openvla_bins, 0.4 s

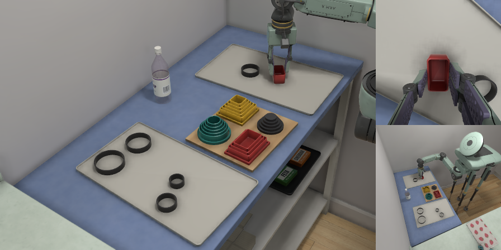R 296 -189 1544, 6 78 63, -100 3 5, 37. Base. Camera 883, -6 -78 -62

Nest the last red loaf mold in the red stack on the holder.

128 128 128 128 128 128 61 128 128 128
